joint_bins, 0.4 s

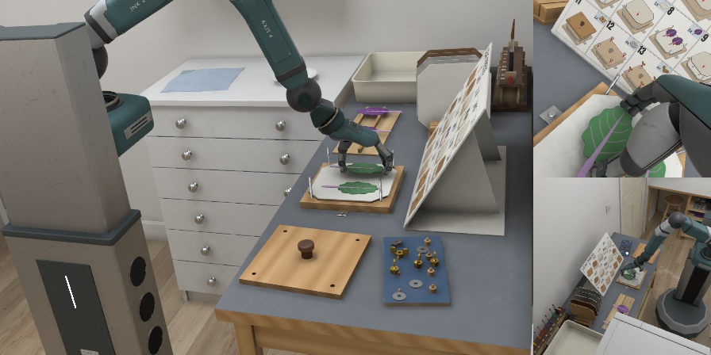R joints 69 52 107 -17 17, 289 -527 45, 18 3 -98, 13 -99 -1, 82, tips 15 1 124, 21 100 126, 4 95 125. Torso joints 723. Base. Camera -1039 -842 711, 83 35 -44, 33 -94 -12

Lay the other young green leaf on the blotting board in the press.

128 128 127 128 128 219 128 126 128 128 129 128 128 130 128 128 128 128 128
